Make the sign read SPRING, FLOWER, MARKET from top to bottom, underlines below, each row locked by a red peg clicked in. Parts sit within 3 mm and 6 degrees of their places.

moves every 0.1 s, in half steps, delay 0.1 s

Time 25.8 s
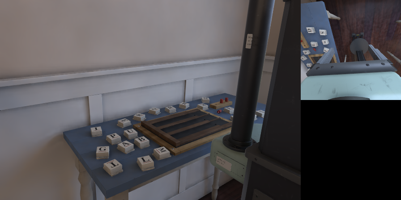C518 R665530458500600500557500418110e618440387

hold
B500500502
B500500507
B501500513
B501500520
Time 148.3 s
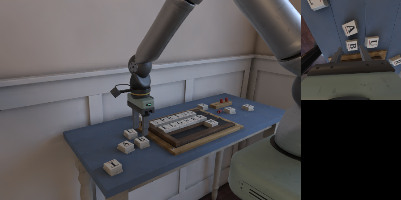C518 R489587429500600500444500583055e542462398

R459508481500476502500
R481504491500488502500
hold
R500500500500500500500
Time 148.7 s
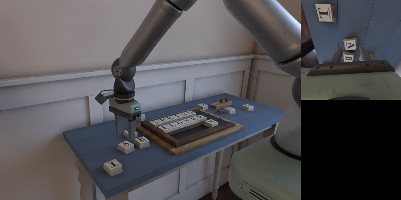C518 R479589424500600500428500569055e537466398

hold
hold
R502508500
R502518500
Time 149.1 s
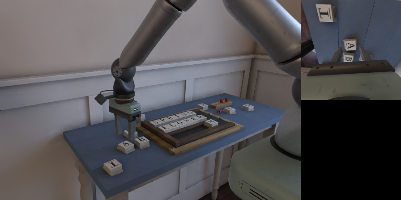C518 R479589424500600500428500569055e537466398

R500530500
R502540500500502500500
R502536502
R502522502
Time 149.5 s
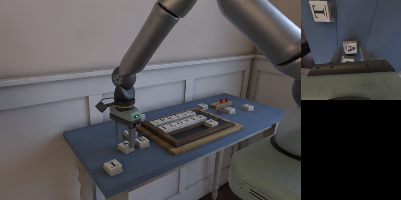C518 R479597424500600500428500570055e534469399

R500510500
hold
hold
R500500500500500500475
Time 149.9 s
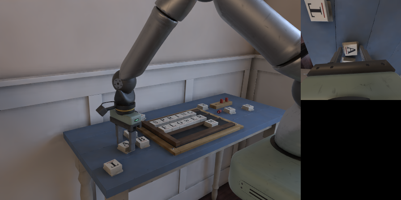C518 R479599424500600500428500570055e533471400

hold
hold
hold
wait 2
R500484500
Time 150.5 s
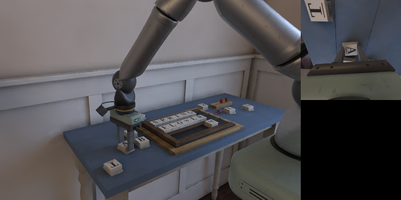C518 R479599424500600500428500570039e533471400

R502466500
R511446506
R524440512
R552450527500504500500
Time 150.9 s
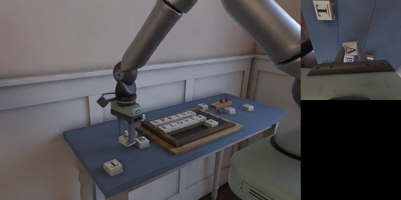C518 R481590425500600500428499570039e537467399

R582470543
R600480554498506500500e554462518
R608486558498506500500e556466518
R612490556500506498500e557470522
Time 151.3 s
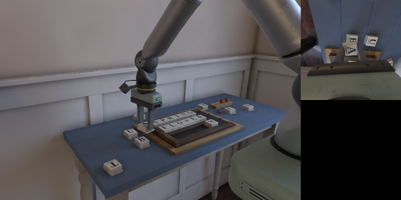C518 R499583435499600500431500572039e548458402

R614492559500506498500e556472526
R612494558500506498500e552476525
R611496560500506500500e550482525
R612500558500506500500e548486527
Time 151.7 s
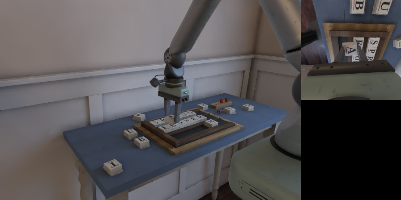C518 R524582448500600500434500575039e561452407

R612502558500508500500
R612506558500506498500
R612508558500506498500
R610512558500506500500
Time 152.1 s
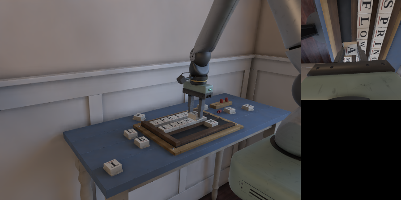C518 R549583461500600500438500578039e571449414

R610516558500506500500
R600518552500506498500
R583520545502506498500
R554528528
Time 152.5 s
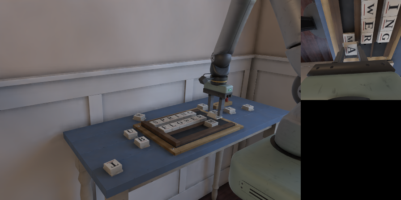C518 R571586472500600500442500581039e580451424

R526534515500502500500
R507532505
R502528500e488516520
R500520500
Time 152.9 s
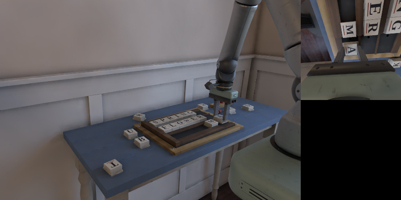C518 R577593475500600500443500582039e582455431

R498514500
R500506500
R500506500
hold
hold
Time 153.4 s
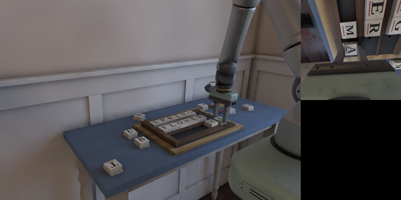C518 R577595475500600500443500582039e581456433

R487506492
R473504481
R457504470
R449504465
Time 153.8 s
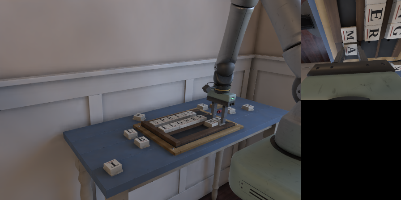C518 R573595473500600500443500582039e580456432

R455502466
R466502474500500500515
R480502486
hold
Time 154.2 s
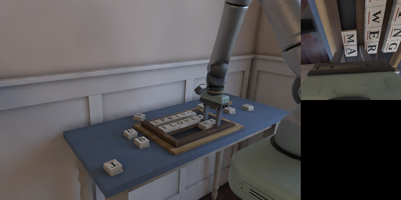C518 R565595467500600500443500582054e575455428

hold
hold
hold
R500484500
R496470501
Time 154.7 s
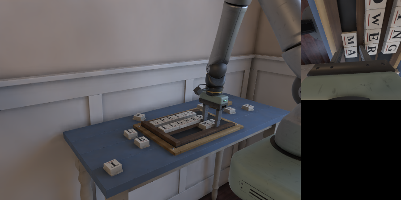C518 R564595467500600500443500582054e574455428

R476468508503496496500
R450472518506490491500
R418478528510486488500
R396482536513482484500
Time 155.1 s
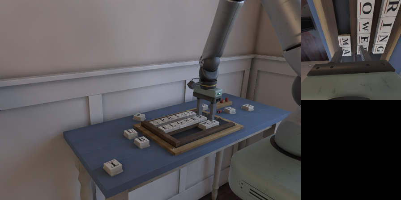C518 R557588469504600503439500579054e571453422

R383486540515480482500e406534467
R381490542517478483500
R381494542519478483500
R381498544519480483500
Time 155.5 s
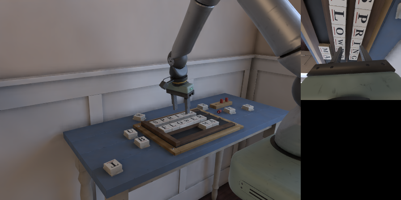C518 R531585478515597516427500568054e553459415

R379502542519478485500
R381508542519478487500
R383512542521480487500e426578483
R392514538520482489500e432580484
